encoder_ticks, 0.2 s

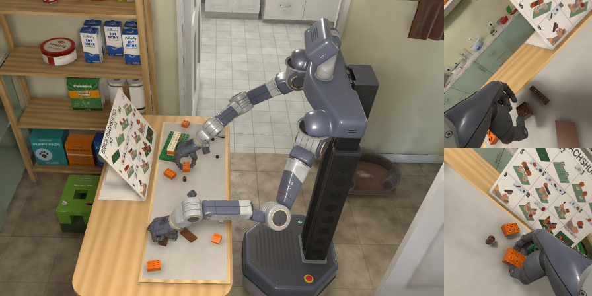R joints 6 53 -67 79 17 -82 59, 552 32 886, -1 0 -100, 100 4 -1, 27, tips 15 25 124, 24 67 125, 6 68 125, -10 40 64, -21 39 58. L joints 54 56 -48 61 54 -68 -25, 608 427 902, 0 1 -100, -98 20 0, 18, tips 17 -24 106, 17 -70 108, 6 -44 74, -10 -40 66, -21 -39 59. Torso joints 593. Base. Camera 439 1408 2253, -2 -74 -67, -100 -1 4
2113,2647,1285,2949,2240,1120,2715,27,15,25,124,24,67,125,6,68,125,-10,40,64,-21,39,58,2660,2681,1504,2740,2660,1275,1758,18,17,-24,106,17,-70,108,6,-44,74,-10,-40,66,-21,-39,59,593,0,0,2048

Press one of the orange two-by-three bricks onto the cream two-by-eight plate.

2111,2655,1291,2953,2246,1110,2712,12,17,42,120,23,57,123,6,60,122,-10,40,61,-20,39,56,2660,2681,1504,2740,2659,1275,1758,19,16,-23,106,17,-70,108,6,-44,74,-10,-40,66,-21,-39,59,593,0,0,2048
